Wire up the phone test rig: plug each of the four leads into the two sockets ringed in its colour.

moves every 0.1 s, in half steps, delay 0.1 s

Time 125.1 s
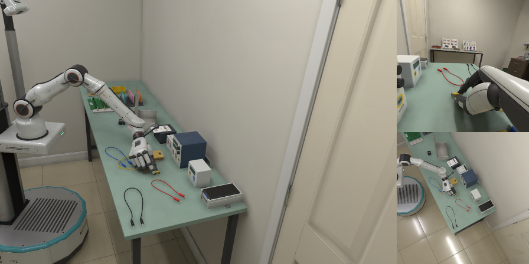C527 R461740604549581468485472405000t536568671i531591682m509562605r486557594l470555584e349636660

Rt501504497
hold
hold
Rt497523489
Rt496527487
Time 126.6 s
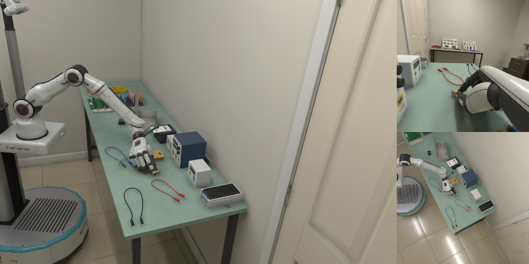C527 R461740605549581469485472405000t537576668i532597682m509562605r486557594l470555584e349636660

R501478497514500500500
R501472497519500499500
R502468496521500498500
R502472496522500500500
R502474496519500499500
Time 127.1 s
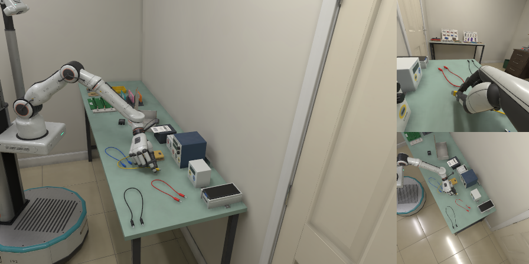C527 R461734604549585481484487402000t537576668i532597682m509562605r486557594l470555584e345631658

R501478497514500500500
R499486498510500500500
R500492500507500500500
hold
hold
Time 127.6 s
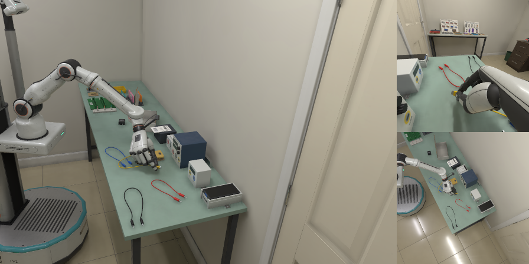C527 R462731604550586490484498401000t537576668i532597682m509562605r486557594l470555584e342628656

R497496499
hold
hold
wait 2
R497498502 B501499500
R494498506 B502498500
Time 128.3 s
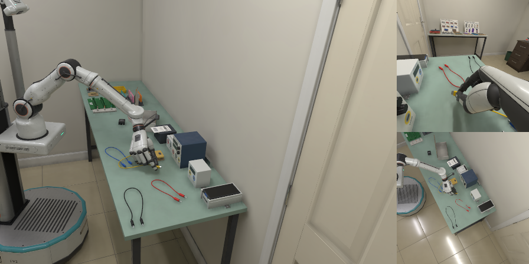C527 R462730604550586490484498401000t537576668i532597682m509562605r486557594l470555584e342627656

R494498509 B502496500
R492498510 B503495500
R489498512 B504494500
R488500515 B505493500
R488500518 B505491500
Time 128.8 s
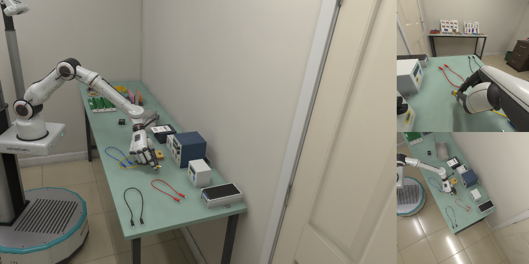C527 R462730605550586490484498401000t537576668i532597682m509562605r486557594l470555584e342626654

R488498518 B506490500
R486498519 B506490500
R486498522 B507489500
R482498524 B507489500
R484498526 B508488500
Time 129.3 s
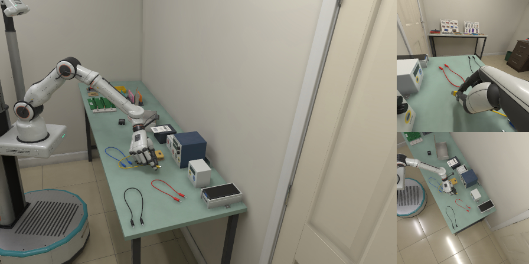C527 R462730605550586490484498401000t537576668i532597682m509562605r486557594l470555584e343624651

R482498527 B508487500
R482498527 B508486501
R482498527 B509486501
R482498527 B509486500
R483500528 B509486500
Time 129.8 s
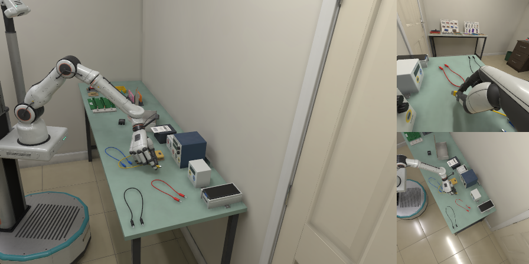C527 R462730605550586490484498401000t537576668i532597682m509562605r486557594l470555584e345621647

R481498530 B508486500
R480498528 B509486500
R481498525 B509487500
R483498528 B509487500
R482500527 B508487500
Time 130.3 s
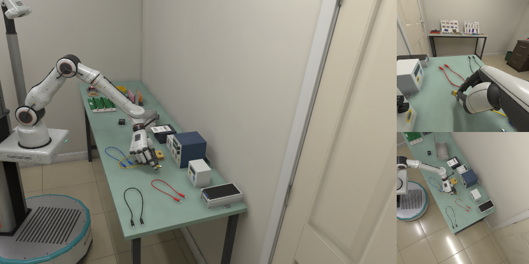C527 R462730605550586490484498401000t537576668i532597682m509562605r486557594l470555584e347619643

R482498524 B507487500
R484498523 B507488500
R486498522 B507489500
R487498521 B507490500
R488498518 B506491500
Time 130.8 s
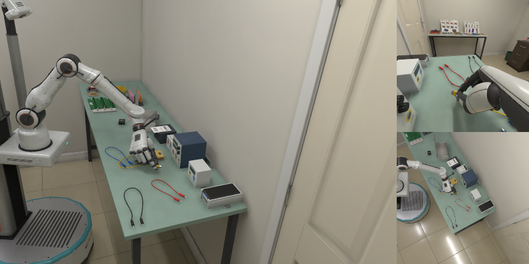C527 R462730606550586490484498401000t537576668i532597682m509562605r486557594l470555584e348617639

R487498516 B505492500
R488498515 B504492500
R491498511 B504494500
R493498507 B503495500
R494498506 B502496500
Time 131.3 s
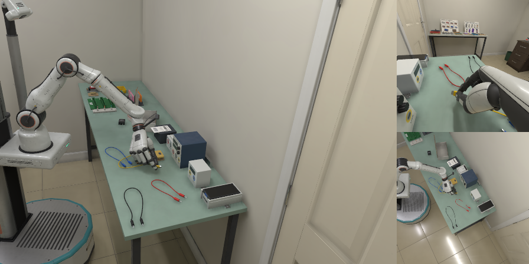C527 R462730605550586490484498401000t537576668i532597682m509562605r486557594l470555584e349616636

R496498505 B502497500
R497498502
hold
hold
hold
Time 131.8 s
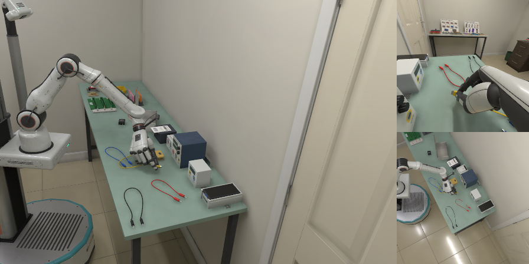C527 R462730605550586490484498401000t537576668i532597682m509562605r486557594l470555584e350616635

hold
R500496500504498499500
R501494502510496500500
R504494502519492499500
R508492504526488499500
R509488503532486500500
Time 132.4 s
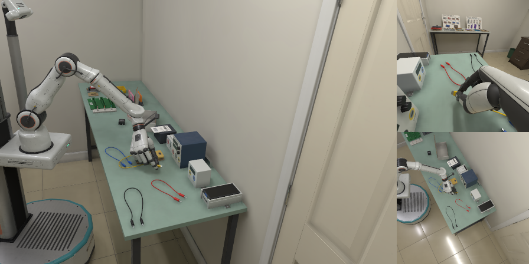C527 R463730606550587498488505401000t537576668i532597682m509562605r486557594l470555584e348614634

R511486505534486501500
R512486504536484503500
R514488503534484504500
R516488502534484504500
R514492503535484505500
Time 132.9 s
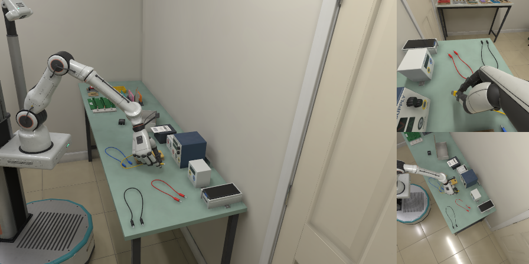C527 R466728610546583531500535406000t537576668i532597682m509562605r486557594l470555584e344611627

R514494503533484506500
R516496502533484506500
R517496503533484506500
R517498503534484508500
R515498504533484509500
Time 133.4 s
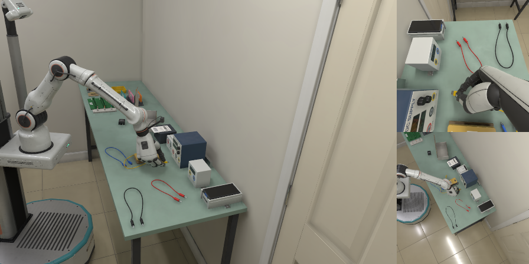C527 R470726612535571561509562422000t537576668i532597682m509562605r486557594l470555584e349616619

R515500504529486507500
R512500504523490506500
R509500503518492505500
R505498504512494504500
R501498502507496503500
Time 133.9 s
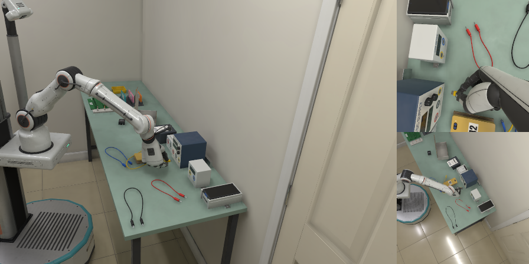C527 R473726614522557579511579440000t537576668i532597682m509562605r486557594l470555584e358625611

hold
R497498499502500499500
hold
hold
R500498500
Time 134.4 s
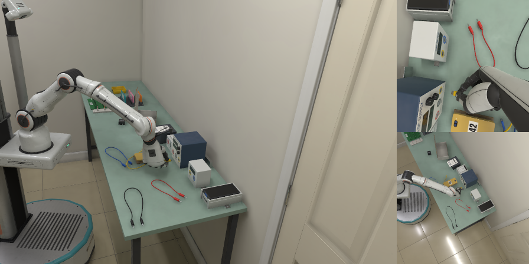C527 R474726615521554581511581443000t537576668i532597682m509562605r486557594l470555584e360627610

hold
hold
R502500503497498499500
R508502504496496498500
R517504508493492497500
R522506512491488497500
